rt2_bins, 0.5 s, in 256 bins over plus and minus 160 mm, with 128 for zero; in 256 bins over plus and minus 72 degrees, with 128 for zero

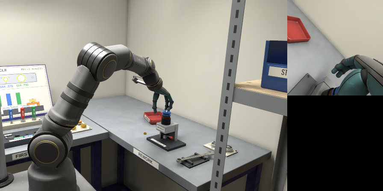R 562 111 143, 0 0 -100, 100 -2 0, 53, tips 12 7 104, 20 72 105, 5 74 105. Base. Camera -156 -685 466, 60 77 -24, 80 -60 4

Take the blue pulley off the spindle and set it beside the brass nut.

0 129 114 140 128 128 124 89 128 125 128 128 128 128 128 126 128 128 128 128
